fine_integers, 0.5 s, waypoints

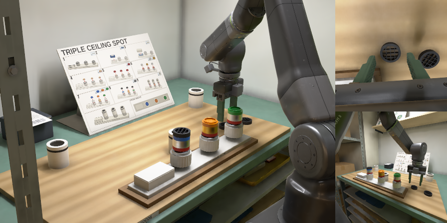R 529 -249 60, 0 0 -100, 10 -100 0, 59. Base. Camera -293 792 574, 68 -64 -36, -68 -73 1
52920,-24897,6046,31376,1496,-43,5867,0,0,0

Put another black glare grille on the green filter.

52882,-24818,3090,31370,1489,-27,5867,-22,4,1
